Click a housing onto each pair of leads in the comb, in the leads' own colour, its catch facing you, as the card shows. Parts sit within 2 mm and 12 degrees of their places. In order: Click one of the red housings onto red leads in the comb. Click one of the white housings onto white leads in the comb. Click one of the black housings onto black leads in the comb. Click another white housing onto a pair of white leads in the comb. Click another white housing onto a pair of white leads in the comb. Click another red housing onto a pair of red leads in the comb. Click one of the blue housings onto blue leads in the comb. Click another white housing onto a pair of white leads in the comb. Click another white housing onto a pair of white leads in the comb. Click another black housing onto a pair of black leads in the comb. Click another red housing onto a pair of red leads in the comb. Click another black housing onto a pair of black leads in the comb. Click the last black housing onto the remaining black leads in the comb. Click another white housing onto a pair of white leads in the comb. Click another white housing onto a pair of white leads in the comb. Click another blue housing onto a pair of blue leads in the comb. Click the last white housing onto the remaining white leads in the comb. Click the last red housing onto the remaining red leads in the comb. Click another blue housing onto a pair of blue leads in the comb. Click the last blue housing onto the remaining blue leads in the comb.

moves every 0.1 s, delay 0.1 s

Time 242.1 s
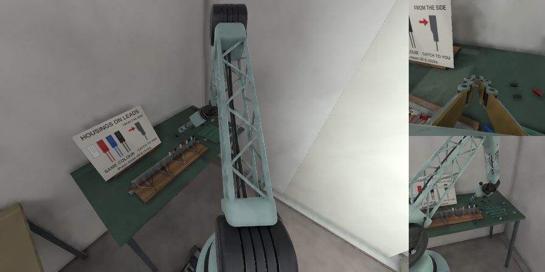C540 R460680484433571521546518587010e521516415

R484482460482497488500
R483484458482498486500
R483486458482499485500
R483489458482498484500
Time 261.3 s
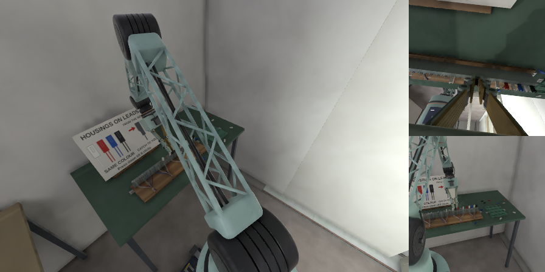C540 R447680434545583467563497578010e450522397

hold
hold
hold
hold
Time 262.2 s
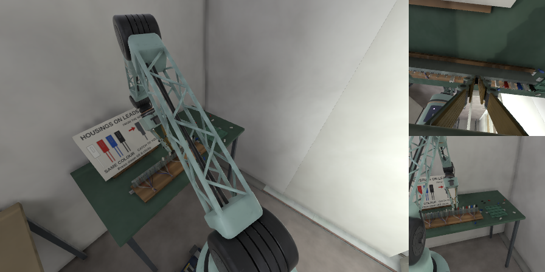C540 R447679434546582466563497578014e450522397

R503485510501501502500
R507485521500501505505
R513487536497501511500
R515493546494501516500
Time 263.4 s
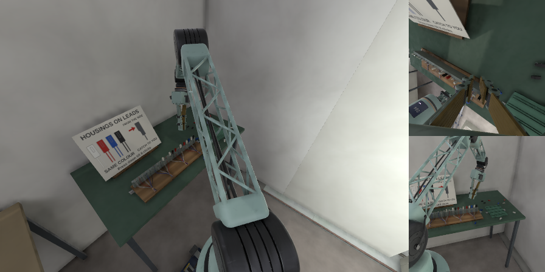C540 R463671482495589455542543580019e491535421

R522510557509491528500
R521510555510491527500
R520512553513491526500
R520514551515491526500
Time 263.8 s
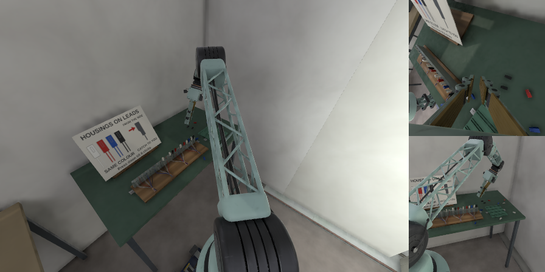C540 R471674505468586461513545588019e509552431

R520516549517490525500
R520518547518491523500
R516519541518492521500
R514520534517493518500
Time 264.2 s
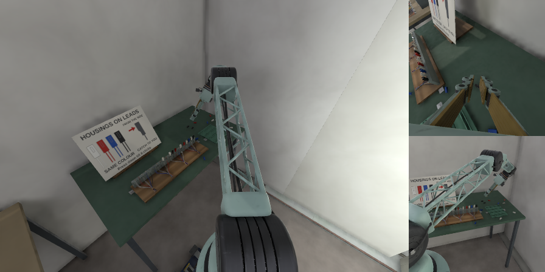C540 R479680524447579470487527595019e525575437

R510520525514495514500
R507519518511496511500
R504515511508498508500
R501513506
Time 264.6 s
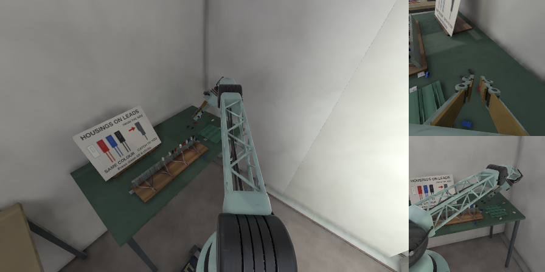C540 R484687535435573478473505596019e534595439

R500506502502501503500
R500503502
hold
hold
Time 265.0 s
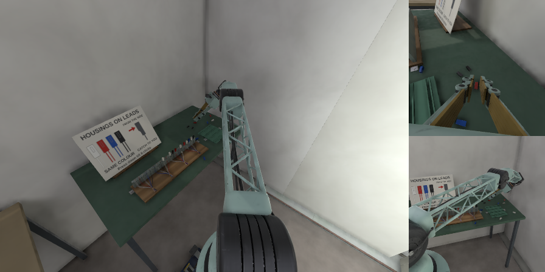C540 R484690536432570480473500596019e535599439

R500506500
R500511500
R500515501
R500513501
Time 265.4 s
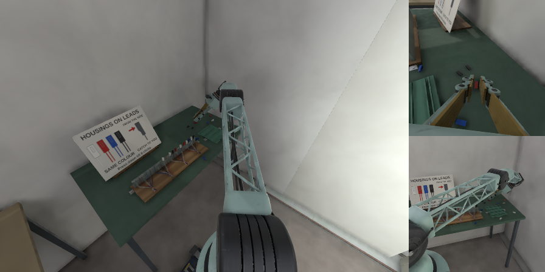C540 R484692537432570481473500596019e536600439

R500509500
R500505500
R500503500
R500503500
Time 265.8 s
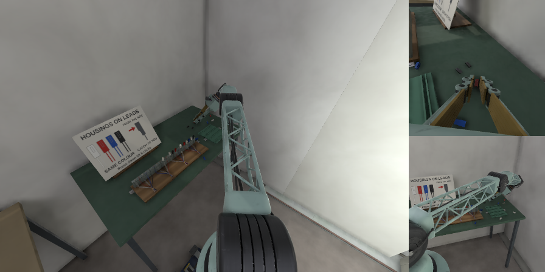C540 R484696537432570481473500596019e536605439

R500501500500500500481
hold
hold
hold
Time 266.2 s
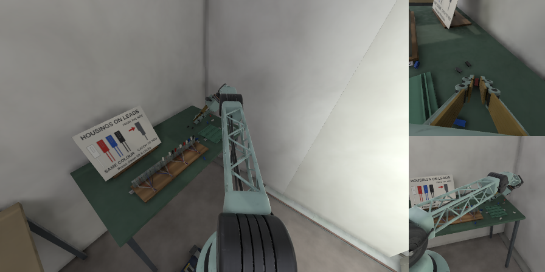C540 R484697537432570481473500596018e536606439

hold
hold
R500499500
R500497500
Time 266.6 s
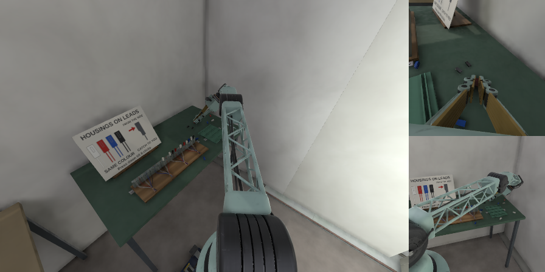C540 R484697537432570481473500596010e536606439

R499493499
R496486495
R491480491499499499500
R484479485498498499500
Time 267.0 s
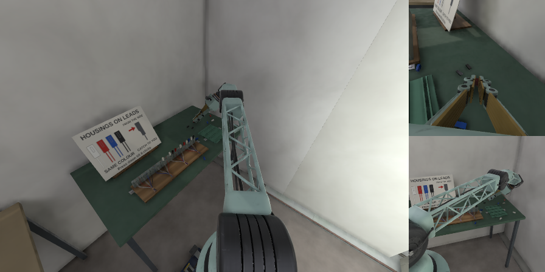C540 R483693535431569481473500596010e535601439

R478484479497497499500
R475491476
R475494475499497499500
R474499473500497499500
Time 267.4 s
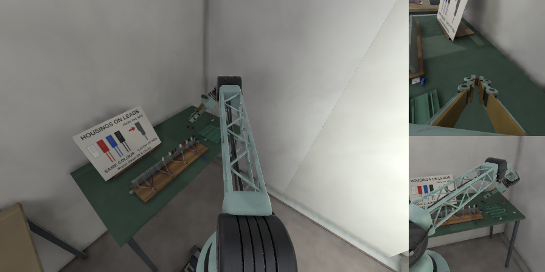C540 R474688527431569478471502596010e531583439

R472502472500497499500
R472506472501497499500
R475510475501496498500
R482513481501497498500
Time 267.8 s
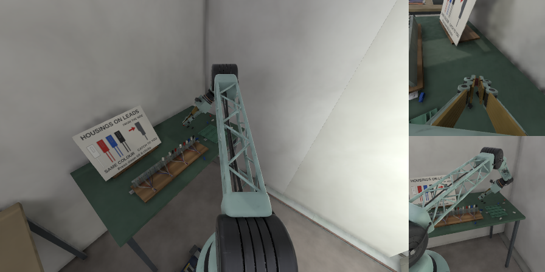C540 R463689516432570477468501595010e524568436

R488515489501498499500
R495514495
R499512499
R500508500
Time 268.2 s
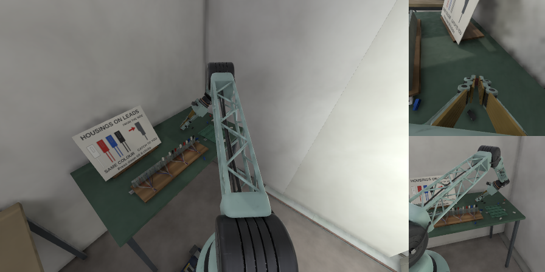C540 R459695511433571476466500594010e519566436

R500505501
R500503500
R500502500500500500510
R500500500500500500509
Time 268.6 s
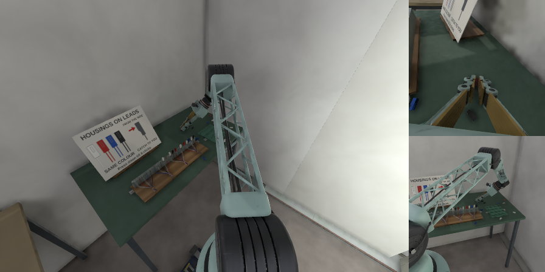C540 R459697511433570476466500594010e519569436

hold
hold
hold
R501500500499500503500
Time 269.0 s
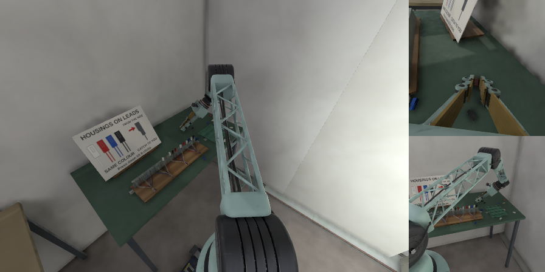C540 R459697512433570476466500594019e519569436

R502499500498500506500
R503500501497500509500
R503500501496500510500
R502501501497500509500
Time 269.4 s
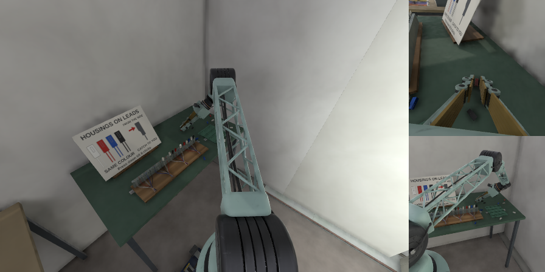C540 R460696512428564474466500594019e522573437

R501502500498500507500
R500501499499500505500
hold
hold
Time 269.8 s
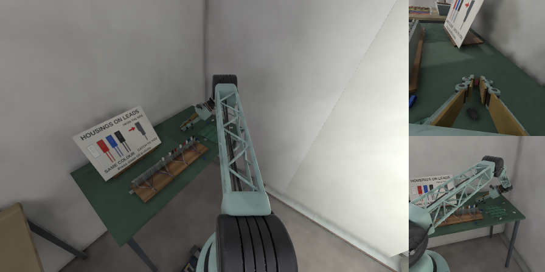C540 R460697512423558472465500594019e525581438

hold
R500500500500501500481
hold
hold
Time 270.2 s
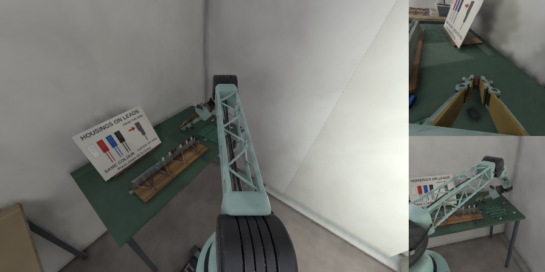C540 R460697512423557472466500594019e526581438

hold
hold
hold
R500498500
R500496500
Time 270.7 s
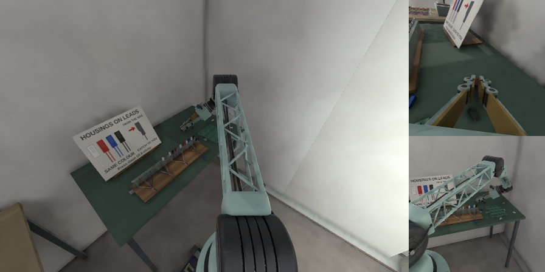C540 R460697512423557473466500594010e526581438

R500490499499500499500
R499484496498501497500
R497479492497503493500
R495477487496506487500
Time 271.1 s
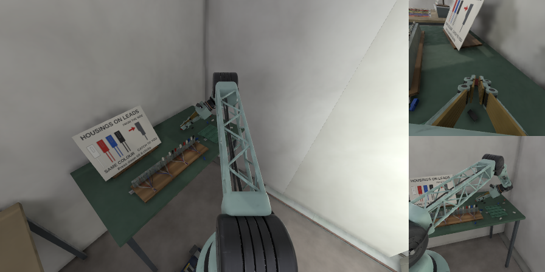C540 R460694511423558473467501594010e525577438

R493478481494509481500
R491478475494510478500
R490479470494510476500
R489479466494511474500
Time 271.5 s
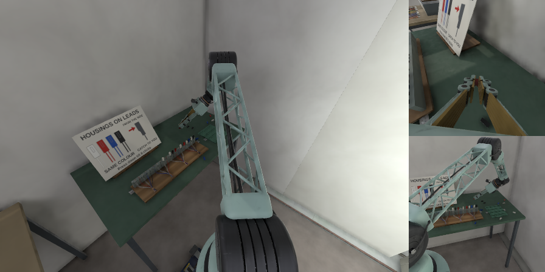C540 R457685504432570478482513597010e519551431

R488480461493512473500
R486480454493513473500
R486482449493513474500
R485483445493513475500
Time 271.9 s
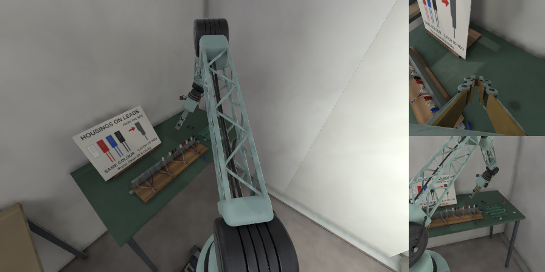C540 R453677488454587482507523597010e505523418

R485485444492512476500
R485487443491512476500
R486490442491511476500
R486492442490511475500
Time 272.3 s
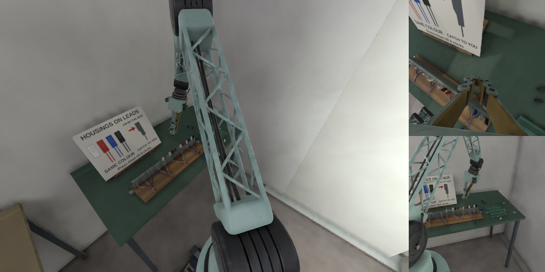C540 R447671466479596481534525591010e489505403

R486495443490510473500
R486498446490508472500
R487501450491507471500
R489503458493505473500
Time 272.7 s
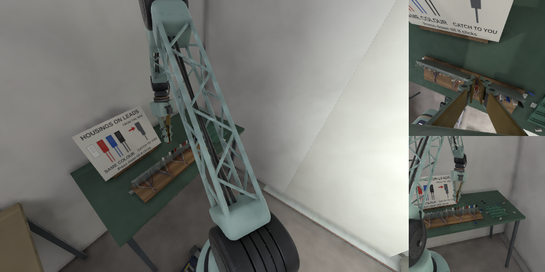C540 R442668442508596472555519581010e470502393

R491505466495503476500
R493507474496502481500
R495508481497501485500
R497508488498501490500
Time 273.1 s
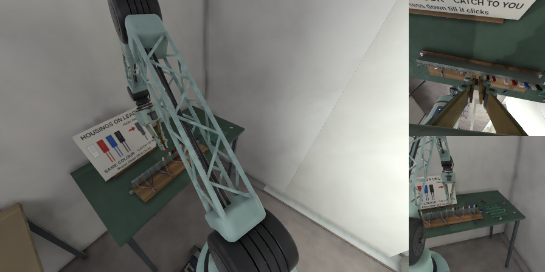C540 R439670428536587465564505577010e453510390

R498508493499500494500
R500505497499500498500
hold
hold
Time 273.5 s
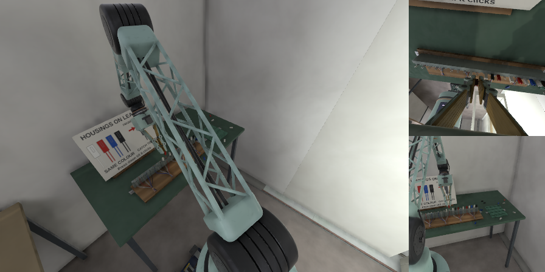C540 R438673424544582463564500577010e446516390

hold
R499504500501499499500
R499507500
R499509500501499499500
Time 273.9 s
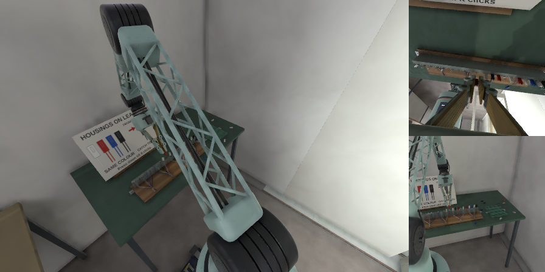C540 R438673424544582463564500577010e446516390

R500508500
R500507500
R501506500
hold
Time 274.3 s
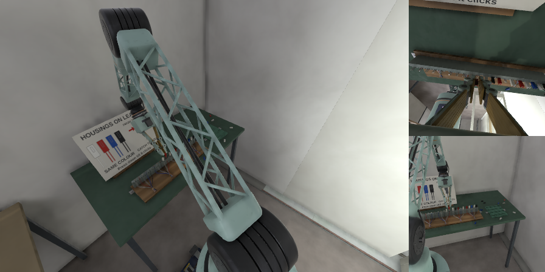C540 R438676424545582464563499577010e445518391

R500501500
hold
hold
R500505500
R500510500
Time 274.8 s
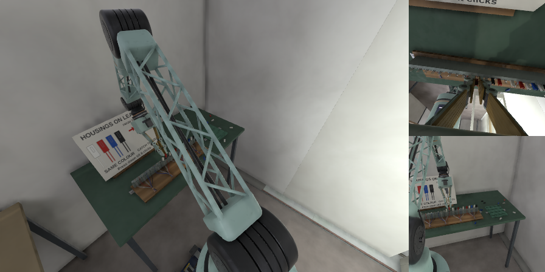C540 R438677424545582465563499577010e445519391

R500513500
R500513500
R500511500
hold
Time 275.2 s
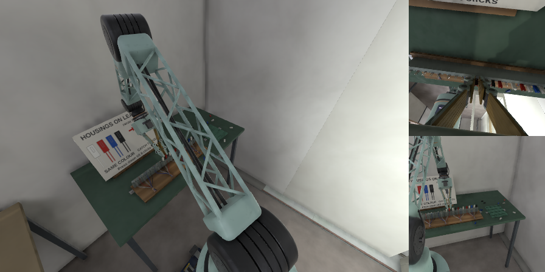C540 R438680424546581464563499577010e443522392

hold
R501502500
R501499500
R500498500
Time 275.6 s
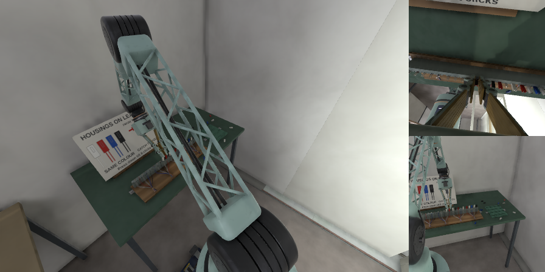C540 R438681424546581464563499577010e443522392

R500498500
hold
hold
R500498500500500500510
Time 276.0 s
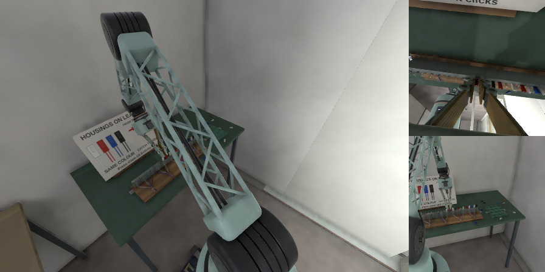C540 R438681424545582465563499577010e444521392

R500498500500500500504
hold
hold
R499499500
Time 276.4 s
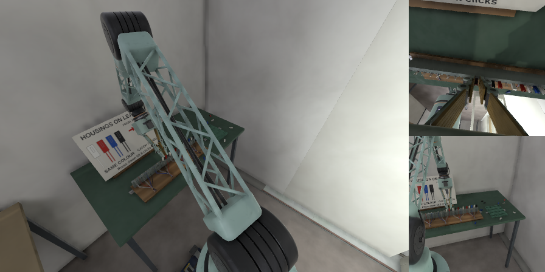C540 R438680424545582465563499577014e444520392

R499496500
R500492500
R500488500
R502486505500500501500
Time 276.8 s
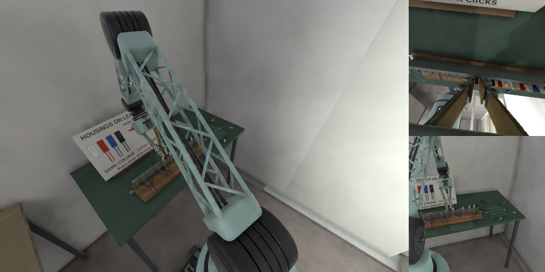C540 R438679424545582465563499577014e444519391

R504485515500499503500
R508486529498495508505
R510490541494490513500
R513494550492485517500
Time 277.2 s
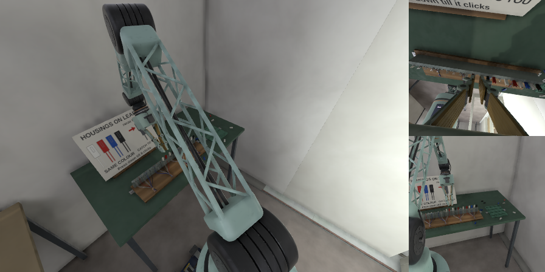C540 R439673430542584466561502579014e449515392

R514498553491481519500
R515500554492479519500
R515503554494479519500
R514504553496479519500
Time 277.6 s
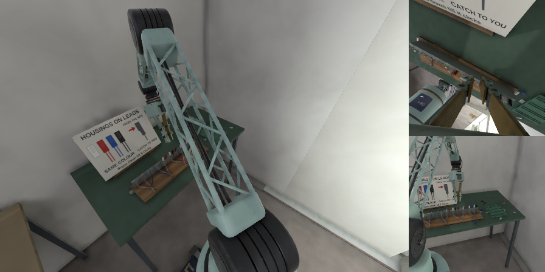C540 R444671451529588463536526590019e461520402

R515505552498478520500
R515506552499477519500
R515507551500477519500
R515508550501476518500
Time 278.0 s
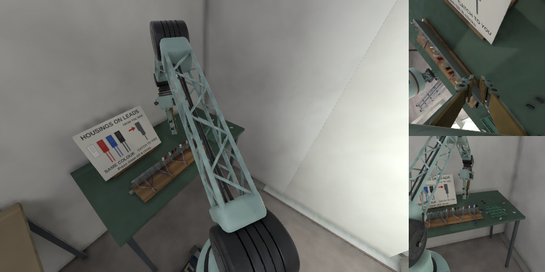C540 R450672472516592464499537593019e473528412

R516510549503476518500
R515511549504476517500
R515512548505476517500
R515515548506476516500
